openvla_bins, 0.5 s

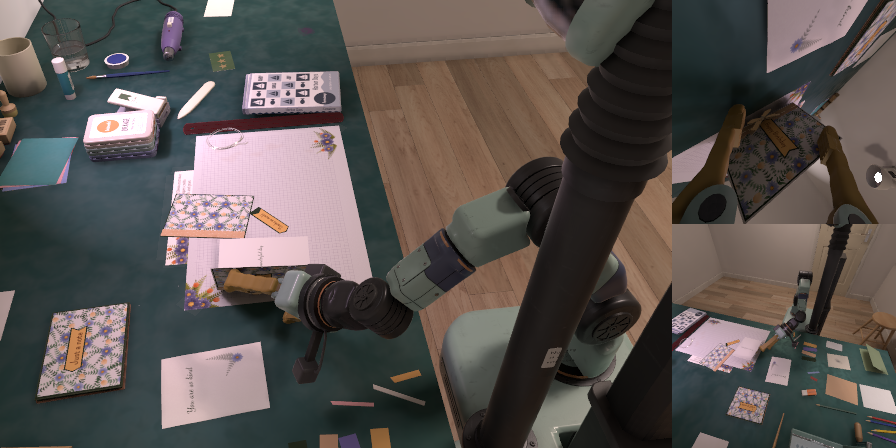R -96 99 818, -65 4 76, -68 -48 -55, 90. Camera 695, -1 -72 -70

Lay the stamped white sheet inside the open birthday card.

125 143 111 66 143 155 230
